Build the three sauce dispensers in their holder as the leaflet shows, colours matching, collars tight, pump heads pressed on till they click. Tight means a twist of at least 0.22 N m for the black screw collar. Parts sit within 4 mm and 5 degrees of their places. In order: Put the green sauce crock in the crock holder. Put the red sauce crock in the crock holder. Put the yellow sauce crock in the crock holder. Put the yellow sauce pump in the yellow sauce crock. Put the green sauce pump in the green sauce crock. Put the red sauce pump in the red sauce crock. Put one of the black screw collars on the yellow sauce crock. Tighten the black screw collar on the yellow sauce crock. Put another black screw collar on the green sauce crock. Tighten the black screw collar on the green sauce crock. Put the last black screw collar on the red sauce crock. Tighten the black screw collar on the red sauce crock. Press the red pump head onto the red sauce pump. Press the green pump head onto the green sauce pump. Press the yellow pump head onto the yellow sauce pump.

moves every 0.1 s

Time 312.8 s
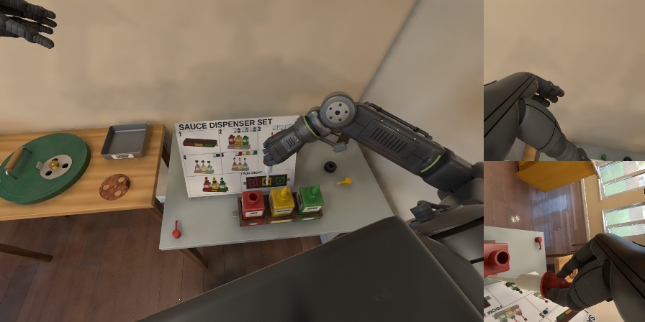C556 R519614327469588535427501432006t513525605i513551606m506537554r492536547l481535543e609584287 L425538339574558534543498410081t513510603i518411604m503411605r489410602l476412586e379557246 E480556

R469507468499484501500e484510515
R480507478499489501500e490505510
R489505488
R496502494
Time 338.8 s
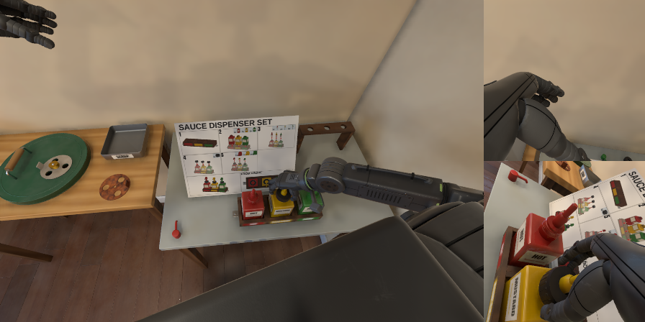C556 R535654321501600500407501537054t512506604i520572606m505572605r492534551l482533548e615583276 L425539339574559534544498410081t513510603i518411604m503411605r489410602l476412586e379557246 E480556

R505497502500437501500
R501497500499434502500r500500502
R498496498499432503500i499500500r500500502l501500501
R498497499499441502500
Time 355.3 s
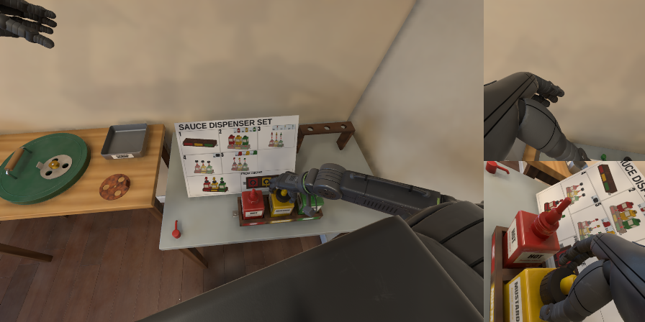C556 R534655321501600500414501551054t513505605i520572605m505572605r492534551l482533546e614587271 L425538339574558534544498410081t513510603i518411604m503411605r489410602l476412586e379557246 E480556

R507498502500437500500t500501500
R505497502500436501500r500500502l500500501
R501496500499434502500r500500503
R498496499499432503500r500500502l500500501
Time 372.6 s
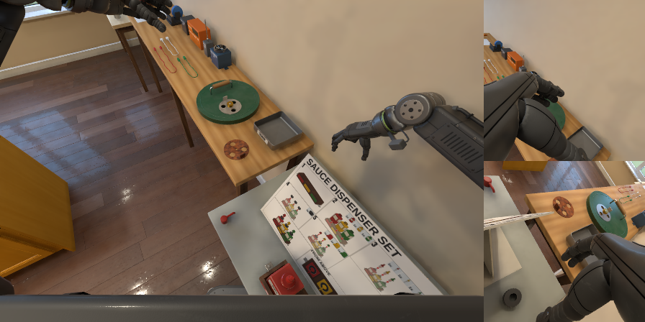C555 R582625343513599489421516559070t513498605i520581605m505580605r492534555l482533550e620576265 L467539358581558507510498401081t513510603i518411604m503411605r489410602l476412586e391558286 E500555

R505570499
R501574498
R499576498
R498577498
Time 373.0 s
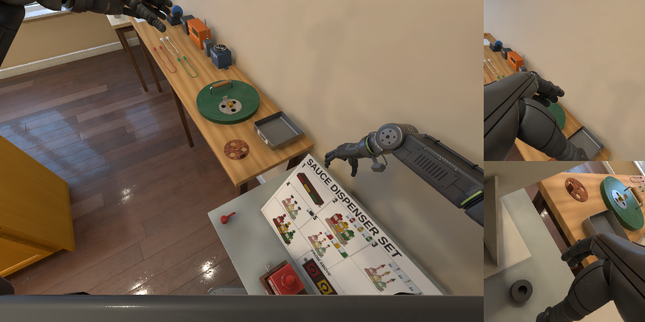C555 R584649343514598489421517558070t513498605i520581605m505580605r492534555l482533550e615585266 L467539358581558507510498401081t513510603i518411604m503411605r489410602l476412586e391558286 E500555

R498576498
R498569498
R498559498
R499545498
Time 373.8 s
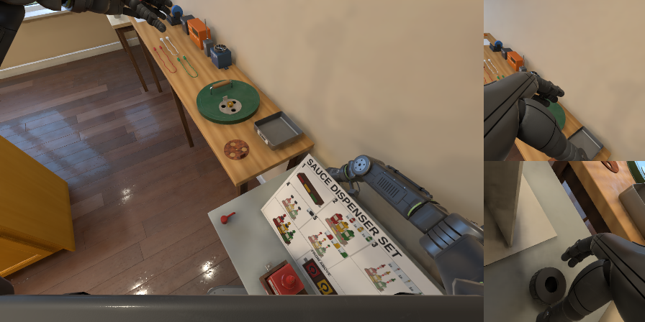C555 R583681343514598489421517558070t513498605i520581605m505580605r492534555l482533550e601599270 L467539358581558507510498401081t513510603i518411604m503411605r489410602l476412586e391558286 E500555

hold
hold
R500499499
R500501499
R500503499
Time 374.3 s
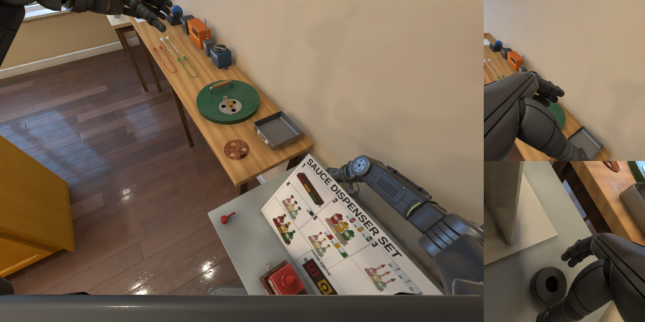C555 R584681343514598490421518558070t513498605i520581605m505580605r492534555l482533550e601599270 L467539358581558507510498401081t513510603i518411604m503411605r489410602l476412586e391558286 E500555

R499508499
R499513499
R499515498
R500513498
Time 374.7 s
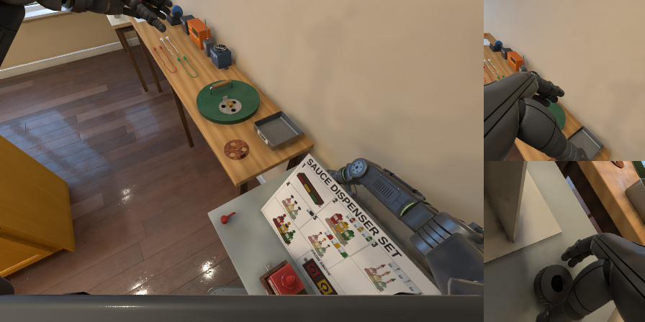C555 R583686343514598490421517559070t513498605i520581605m505580605r492534555l482533550e598601272 L467539358581558507510498401081t513510603i518411604m503411605r489410602l476412586e391558286 E500555

R500508498
R500504499
hold
hold
Rm500501500
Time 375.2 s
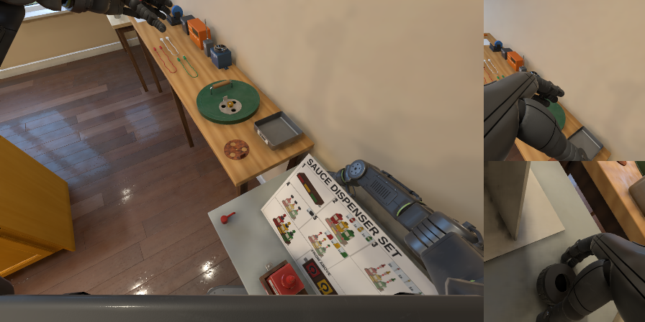C555 R583687343514598490421517559070t513498605i520581605m505580605r492534555l482533550e597602272 L467539358581558507510498401081t513510603i518411604m503411605r489410602l476412586e391558286 E500555

hold
Rt500502500i500496500m500497500
Rt500507500i500491500m500492500
Rt500511500i500487500m500488500
Rt500510500i500487500m500488500
Rt500510500i500495500m500495500
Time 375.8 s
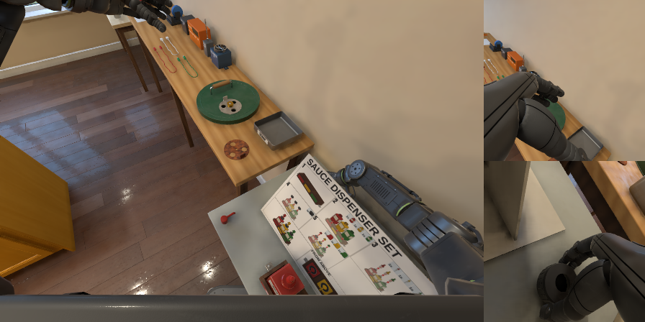C555 R583687343514598490421517558049t513507605i520568605m505569605r492534555l482533550e597602272 L467539358581558507510498401081t513510603i518411604m503411605r489410602l476412586e391558286 E500555

Rt500503500i500496500m500495500
Rt500503500m500498500
Rt501515498i499490499m500491498r500500498l500500498
Rt502528494i499485497m499487496
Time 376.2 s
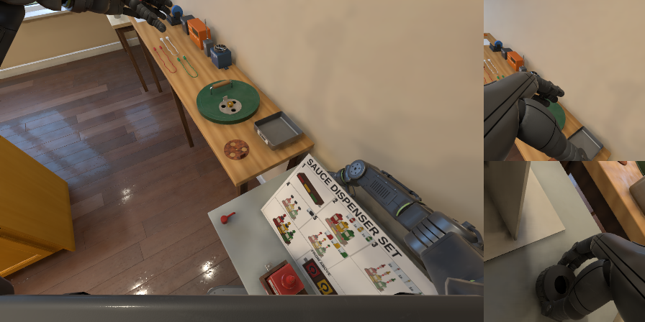C555 R583687343514598490421517558043t513510605i520565605m505566605r492534555l482533550e597602272 L467539358581558507510498401081t513510603i518411604m503411605r489410602l476412586e391558286 E500555

Rt502532492i499484497m499485496r500500498l501500498
Ri499482496m499484495r500500498l501501498
Rt502527494i498484497m500486497r500500498
Rt502523495i498486498m500488497r500500498l500500498
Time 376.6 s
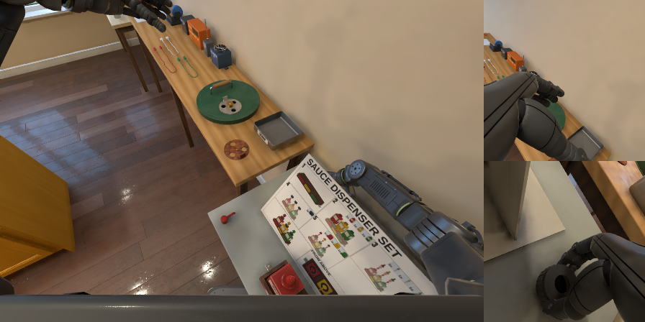C555 R583687343514598490421517558041t513511605i520564605m505564605r492534552l482534547e597602272 L467539358581558507510498401081t513510603i518411604m503411605r489410602l476412586e391558286 E500555

Rt501519496i499489498m500490498r500500498l500500498
Rt501515498i499491499m500493499r500500498
Rt501511499i499493499m501494499r500500498l500500498
Rt501510499i499494499m501495499r500500498
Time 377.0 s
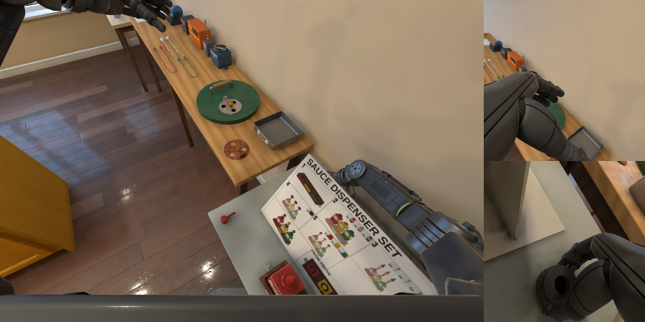C555 R583687343514598490421517558042t513510605i520564606m505564605r492534550l482534545e597602272 L467539358581558507510498401081t513510603i518411604m503411605r489410602l476412586e391558286 E500555

R500495499t501508499i500495499m500496499r500501498l500501498
R500488499t500510499i500494499m500495499l500501499
R500474499t501514499i499493499m500494499r500501499
R500458498t501517498i499492499m500493498r500501499
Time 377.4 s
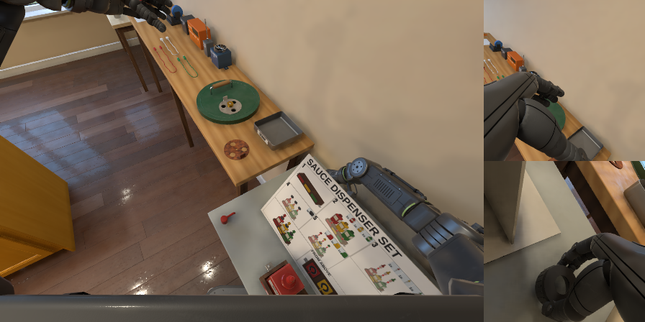C555 R583682343514598490421518559042t513509604i520564605m505564606r492535548l482534543e599601271 L467539358581558507510498401081t513510603i518411604m503411605r489410602l476412586e391558286 E500555

R500442498i499491499m500492498l500501499
R500429498500500501500
R497422497499501502500t501516498m500493498e533466491
R493419496498503504500
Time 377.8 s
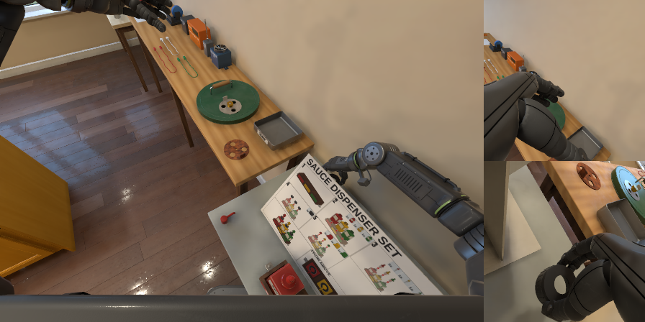C555 R583659343514599490421517559042t513510605i520564606m506564605r492536547l482535543e610592266 L467539358581558507510498401081t513510603i518411604m503411605r489410602l476412586e391558286 E500555

R487419495497506507500t501514498i499492498
R482420493496509510500
R477420492495511512500i499493499m500494499
R473421491494513513500i499493499
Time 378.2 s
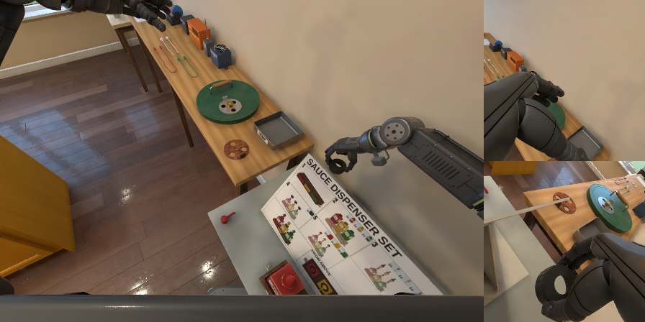C555 R576633341502599486426511566042t513510604i520564605m506564605r492536547l482535543e618581263 L467539358581558507510498401081t513510603i518411604m503411605r489410602l476412586e391558286 E500555

R470423490494514514500t502516498i499492499m500493498
R468425489494514515500
R463433488494514516500
R457445486494514516500t501515498
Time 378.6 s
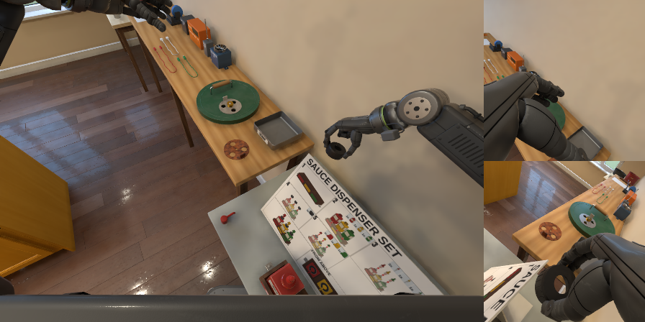C555 R565609337483597481437505577042t514510604i520564605m506564605r492536547l482535543e621575263 L467539358581558507510498401081t513510603i518411604m503411605r489410602l476412586e391558286 E500555

R450461484495513515500
R447476483495512513500
R451489484496510511500e495506507
R461496487497508508500
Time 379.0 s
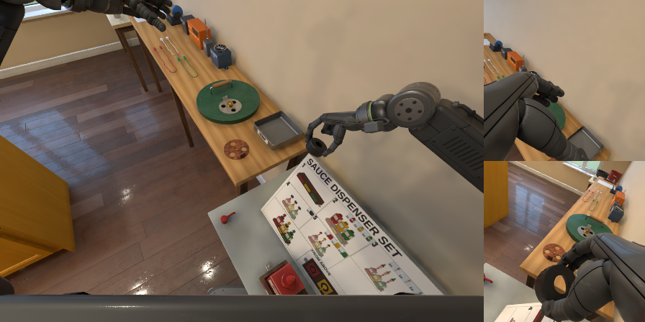C555 R548601332468592479447501585042t514510604i520564605m506564605r492536547l482535543e621575264 L467539358581558507510498401081t513510603i518411604m503411605r489410602l476412586e391558286 E500555

R474499491498505506500
R486499495
hold
hold
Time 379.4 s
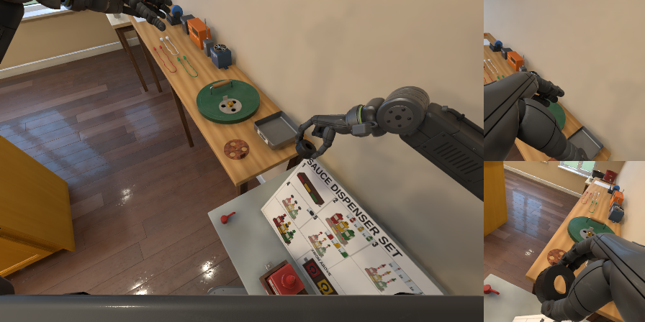C555 R542601331463591479450500587042t514510604i520564605m506564605r492536547l482535543e620576265 L467539358581558507510498401081t513510603i518411604m503411605r489410602l476412586e391558286 E500555

hold
hold
B499503494
B498509484
B496516472
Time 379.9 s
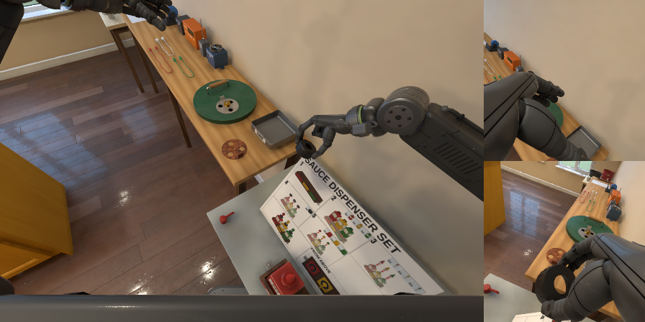C555 R542601331463590479450500587042t514510604i520564605m506564605r492536547l482535543e619576266 L466539358581559507510498401081t513510603i518411604m503411605r489410602l476412586e390558285 E500555

B495522461
B494527451
Rt500515498 B494532441
B493537433
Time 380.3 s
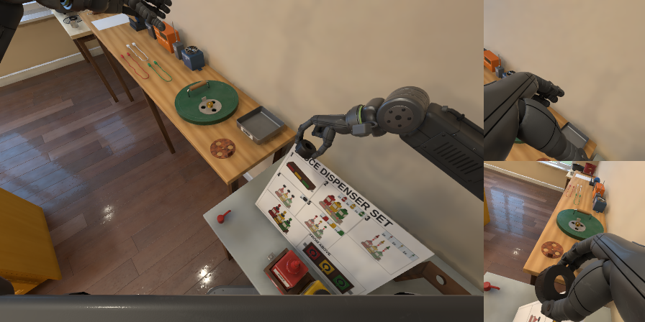C555 R542601331463591479450500587042t514510604i520564605m506564605r492536547l482535543e620576269 L466539358581558507510498401081t513510603i518411604m503411605r489410602l476412586e391558284 E500555

B492541427
B492543423
B492544420
B492545419
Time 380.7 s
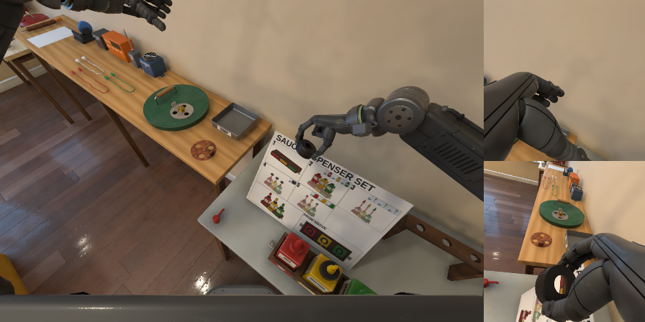C555 R543601331463591479450500587042t513510604i520564605m506564605r492536547l482535543e620576270 L467539359581558507510498401081t513510603i518411604m503411605r489410602l476412586e392558284 E500555

B492545420
B492543422
B492540427
B493537433
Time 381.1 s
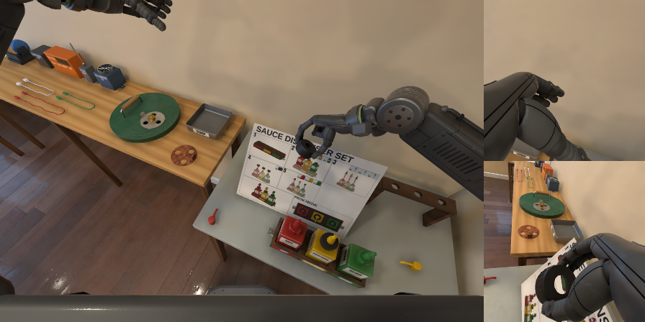C555 R543601331463591479450500587042t513510604i520564605m506564605r492536547l482535543e621576269 L467539359581558507510498401081t513510603i518411604m503411605r489410602l476412586e392558285 E500555

B493533440
B494528449
B495522460
B497516471
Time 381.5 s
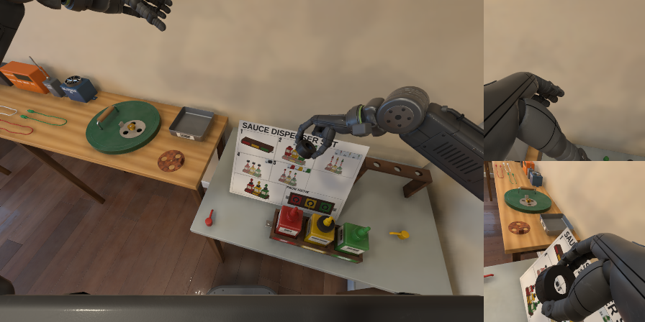C555 R543601331463591479450500587042t513510604i520564605m506564605r492536547l482535543e621576267 L467539359581558507510498401081t513510603i518411604m503411605r489410602l476412586e392558286 E500555

B498510482
R502500499
hold
hold
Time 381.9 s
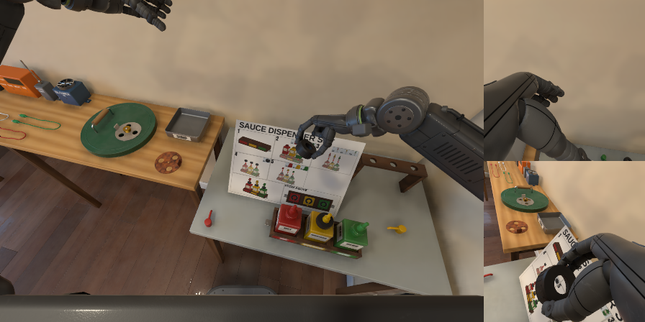C555 R543601331463591479450500587042t513510604i520564605m506564605r492536547l482535543e620576265 L467539359581558507510498401081t513510603i518411604m503411605r489410602l476412586e392558286 E500555

hold
hold
hold
hold
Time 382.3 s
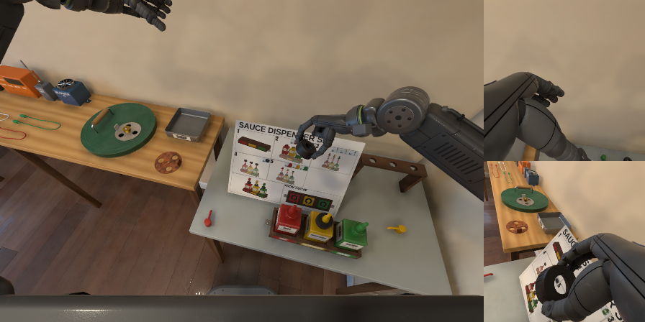C555 R543601331463591479450500587042t513510604i520564605m506564605r492536547l482535543e620576265 L467539358581558507510498401081t513510603i518411604m503411605r489410602l476412586e391558287 E500555

hold
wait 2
R501501498
R505505496500497498500
R512513492501493496500e501506492
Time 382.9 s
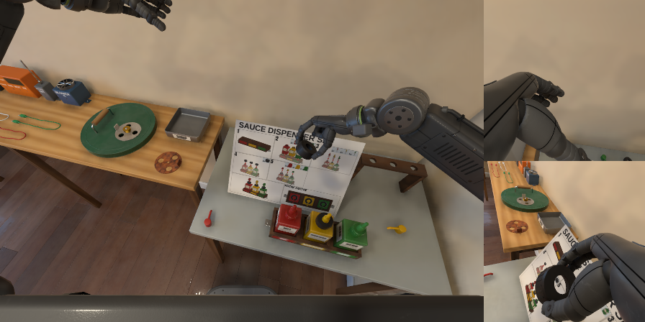C555 R543602331464591479450500586042t513510604i520564605m506564605r492536547l482535543e620576265 L467539358581558507510498401081t513510603i518411604m503411605r489410602l476412586e391558286 E500555

R522523487501488494500e502511485
R532533480502483492500e503514478
R541541473503478489500e505513472
R549546466505473487500e506510467
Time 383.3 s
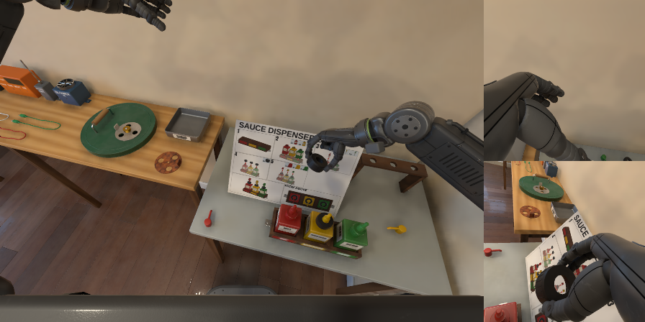C555 R553611325475594476436503577042t513510604i520564605m506564605r492536547l482535543e621579258 L467539358581558507510498401081t513510603i518411604m503411605r489410602l476412586e391558286 E500555

R555548460507468486500e507506463
R557546456508464485500e508501461
R556542454509461486500e509495462
R552535455510462488500e509488465
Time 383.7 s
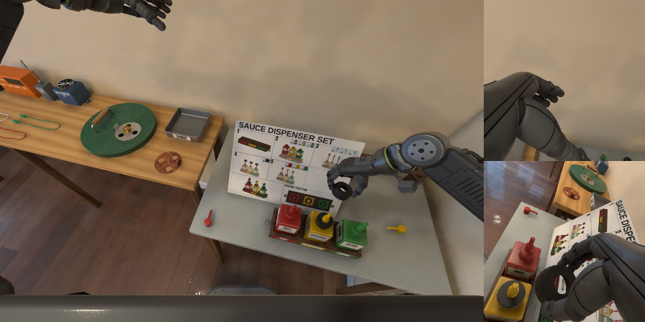C555 R572627312499598480412509547042t513510604i520564605m506564605r492536547l482535543e624580245 L467539358581558507510498401081t513510603i518411604m503411605r489410602l476412586e391558287 E500555

R545527459510464490500e509484468
R537520465509468492500e507484475
R528514472507473494500e505486482
R521510479506479495500
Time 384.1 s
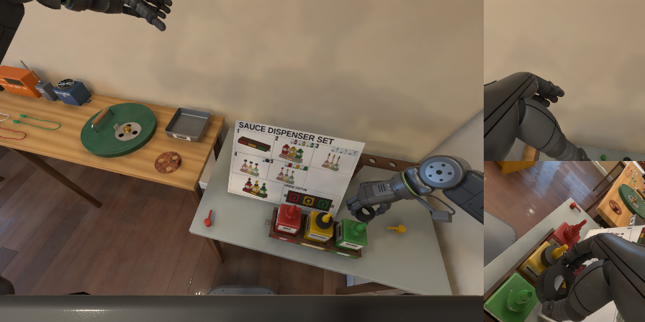C555 R585635301514599494402515513042t513510604i520564605m506564605r492536547l482535543e627575235 L467539359581558507510498401081t513510603i518411604m503411605r489410602l476412586e391558287 E500555

R514506484504485497500
R509503489503490498500
R504501494
R501500497500498499500
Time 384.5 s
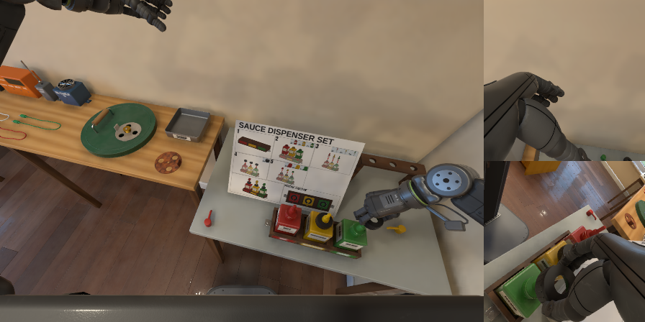C555 R590637297517599500401517500042t513510604i520564605m506564605r492536547l482535543e627572232 L467539359581558507510498401081t513510603i518411604m503411605r489410602l476412586e391558287 E500555

hold
hold
hold
R499501498
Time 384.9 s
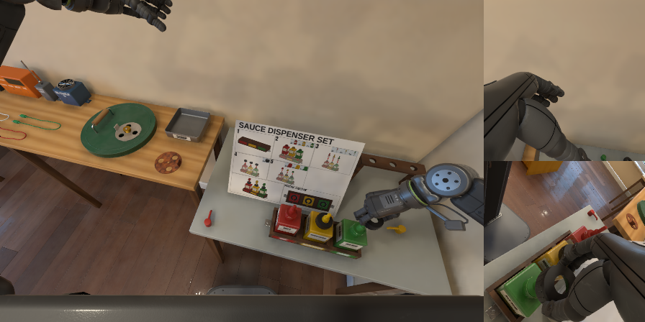C555 R590637297517598500402517499042t513510604i520564605m506564605r492536547l482535543e627572232 L467539359581558507510498401081t513510603i518411604m503411605r489410602l476412586e391558287 E500555

R498503498e502495504
R496508497e503492506
R496514498e501498506
R497522498
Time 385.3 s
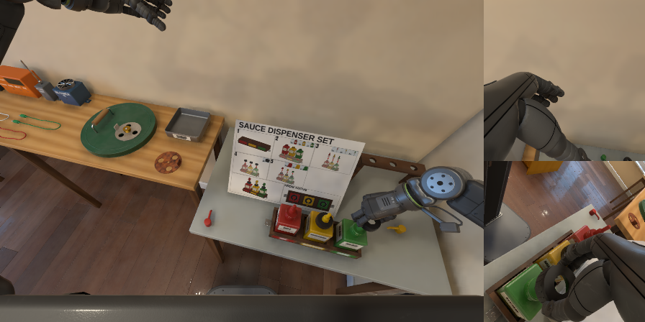C555 R589640297517598500402517499042t513510604i520564605m506564605r492536547l482535543e628570234 L467539359581558507510498401081t513510603i518411604m503411605r489410602l476412586e391558287 E500555

R498527498
R499528498
R498525498
R499519499t502515499
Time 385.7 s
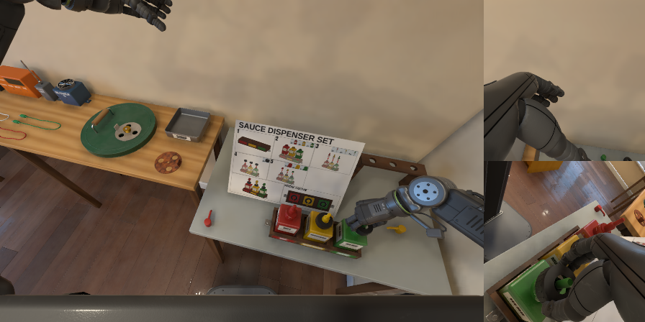C555 R588650296517599499401517499042t513510604i520564605m506564605r492536547l482535543e626577234 L467539359581558507510498401081t513510603i518411604m503411605r489410602l476412586e391558287 E500555

R499514499
R499509499
R499506499
hold
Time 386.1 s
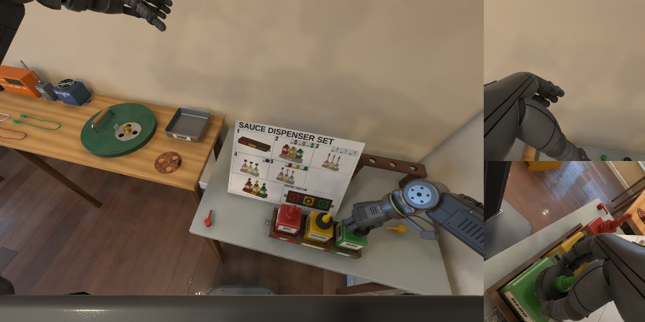C555 R588653297517599500401517499042t514509605i520563605m506563605r492536547l482535543e624580234 L467539359581558507510498401081t513510603i518411604m503411605r489410602l476412586e391558287 E500555

Rt500517498i498491498
R500500498t501519497
Rt501520497m500493498
hold
Ri499491498
R500500499500503500500
R500500499500509500500t501520497m500492498
